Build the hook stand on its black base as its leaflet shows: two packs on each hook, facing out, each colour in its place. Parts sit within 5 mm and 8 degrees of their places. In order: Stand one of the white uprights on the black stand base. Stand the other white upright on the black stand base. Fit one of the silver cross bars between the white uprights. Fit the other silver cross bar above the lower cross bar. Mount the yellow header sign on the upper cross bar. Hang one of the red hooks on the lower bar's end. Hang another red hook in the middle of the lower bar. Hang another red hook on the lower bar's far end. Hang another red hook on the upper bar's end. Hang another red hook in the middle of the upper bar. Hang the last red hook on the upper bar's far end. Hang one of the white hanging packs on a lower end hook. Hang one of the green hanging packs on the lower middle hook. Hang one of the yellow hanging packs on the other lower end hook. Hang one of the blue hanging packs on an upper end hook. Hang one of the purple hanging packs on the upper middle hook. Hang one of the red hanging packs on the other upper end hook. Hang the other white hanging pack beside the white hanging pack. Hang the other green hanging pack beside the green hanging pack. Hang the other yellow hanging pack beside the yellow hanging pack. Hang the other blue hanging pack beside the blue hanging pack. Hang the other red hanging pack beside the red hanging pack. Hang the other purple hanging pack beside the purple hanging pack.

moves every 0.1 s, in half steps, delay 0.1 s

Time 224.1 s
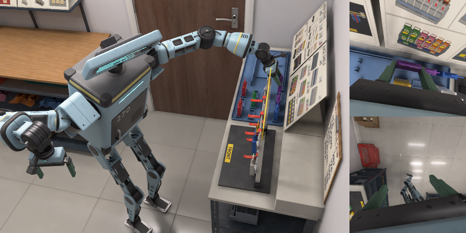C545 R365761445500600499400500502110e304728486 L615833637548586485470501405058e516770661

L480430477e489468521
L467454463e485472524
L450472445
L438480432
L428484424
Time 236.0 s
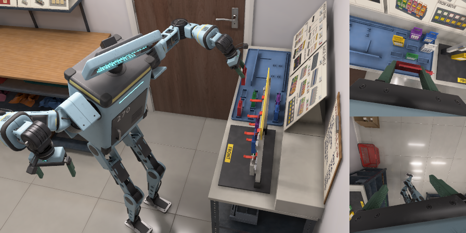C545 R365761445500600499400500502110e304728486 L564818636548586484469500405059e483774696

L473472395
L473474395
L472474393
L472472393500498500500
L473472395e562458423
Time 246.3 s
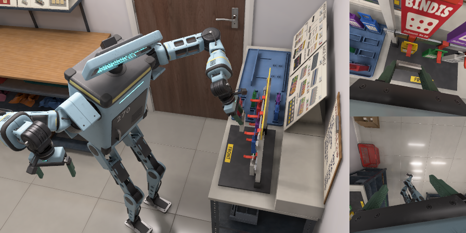C545 R365761445500600499400500502110e304728486 L550829559548587486471501404058e522763644

L455524398e508512391
L455528398500500500500e501516389
L458524399e492516390
L458526401500500500500e485518394
L464524409e480518405
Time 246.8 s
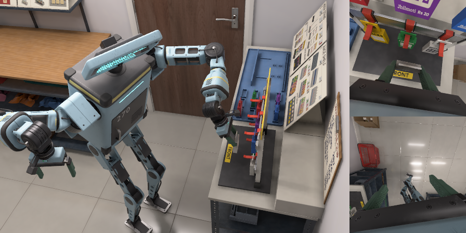C545 R365761445500600499400500502110e304728486 L540835534548587487472502404058e523766614

L474522419500500500500
L501518432
L528516444
L538514461
L535510476
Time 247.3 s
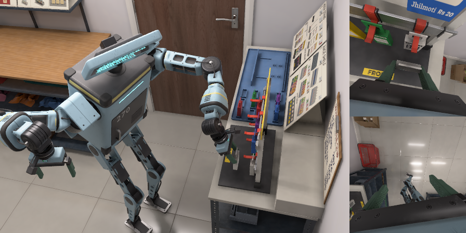C545 R365761445500600499400500502110e304728486 L538841514548587488472502404058e518771594

L522504489
hold
hold
hold
L516500498
L531502494
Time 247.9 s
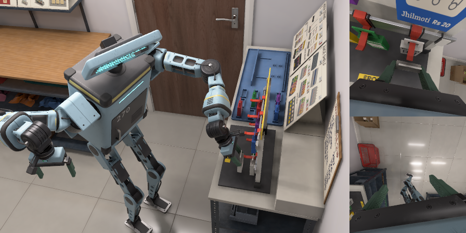C545 R365761445500600499400500502110e304728486 L543842510549586487472502404058e517773591

L531504494
L525502493e497498492
L520502493
L514502495
L509506498
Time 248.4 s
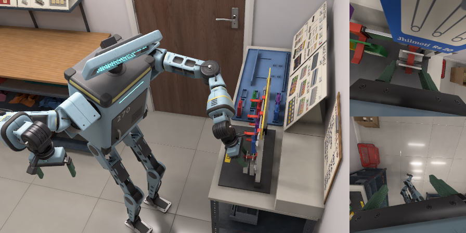C545 R365762445500600499400500502110e304728486 L549843509549586487472502404058e516774589

L504508499
hold
L500502500500498500500
hold
hold
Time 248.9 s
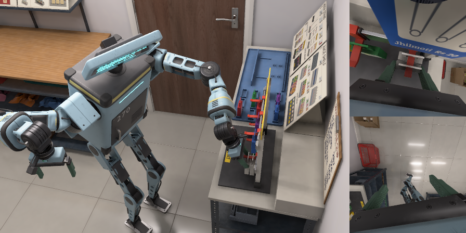C545 R365761445500600499400500502110e304728486 L551844509549586487472502404058e516775588

L500502500500500500512
hold
L500500500
hold
hold
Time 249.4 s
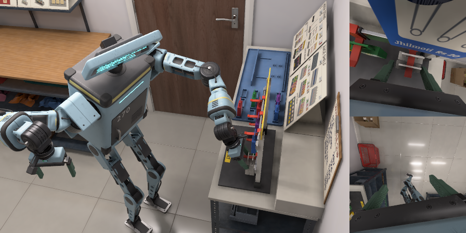C545 R365761445500600499400500502110e304728486 L551844508549586487472502404070e516775588

hold
L479482506
L454466512500502500500
L430460520
L415470527e510470520
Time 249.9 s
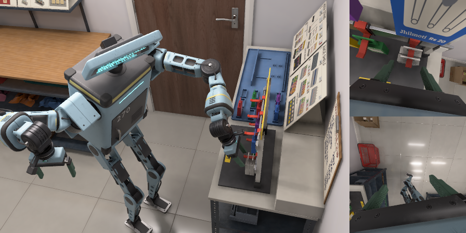C545 R365761445500600499400500502110e304728486 L546841510549586487472502404070e517772591

L421478532500500500500e507474520
L440486540e509482526
L476490558e517486549
L508496577e523490570
L532492591e523488590
